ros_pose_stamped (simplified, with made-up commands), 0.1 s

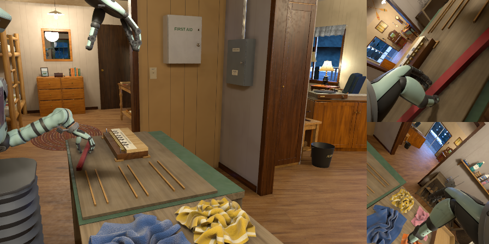R 379 -412 521, 0 0 -100, 100 0 0, 81, tips 13 -10 103, 18 89 104, 3 90 105. L 371 374 32, -1 0 -100, -97 23 0, 29, tips 13 -19 104, 17 -60 105, 3 -61 105. Base. Camera 251 -1079 506, 40 89 -23, 91 -41 1
right_pose: {position: {x: 0.3791, y: -0.4119, z: 0.5207}, orientation: {x: -0.707, y: -0.707, z: -0.001, w: 0.001}}
right_gripper: {position: 0.0806}
right_thumb: {thumb_x: 0.0126, thumb_y: -0.0103, thumb_z: 0.1033}
right_index: {index_x: 0.0178, index_y: 0.0890, index_z: 0.1043}
right_middle: {middle_x: 0.0034, middle_y: 0.0896, middle_z: 0.1053}
left_pose: {position: {x: 0.3713, y: 0.3742, z: 0.0323}, orientation: {x: 0.620, y: -0.784, z: 0.000, w: 0.003}}
left_gripper: {position: 0.0288}
left_thumb: {thumb_x: 0.0128, thumb_y: -0.0187, thumb_z: 0.1044}
left_index: {index_x: 0.0173, index_y: -0.0596, index_z: 0.1052}
left_middle: {middle_x: 0.0035, middle_y: -0.0606, middle_z: 0.1049}
base: {forward: 0.0000, left: 0.0000, turn_left: 0.000}

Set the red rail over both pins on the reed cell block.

right_pose: {position: {x: 0.3791, y: -0.4118, z: 0.5206}, orientation: {x: -0.707, y: -0.707, z: -0.001, w: 0.001}}
left_pose: {position: {x: 0.3712, y: 0.3744, z: 0.0291}, orientation: {x: 0.620, y: -0.784, z: 0.000, w: 0.002}}
left_gripper: {position: 0.0282}
left_thumb: {thumb_x: 0.0130, thumb_y: -0.0194, thumb_z: 0.1043}
left_index: {index_x: 0.0173, index_y: -0.0605, index_z: 0.1052}
left_middle: {middle_x: 0.0034, middle_y: -0.0605, middle_z: 0.1050}
base: {forward: 0.0000, left: -0.0001, turn_left: 0.000}
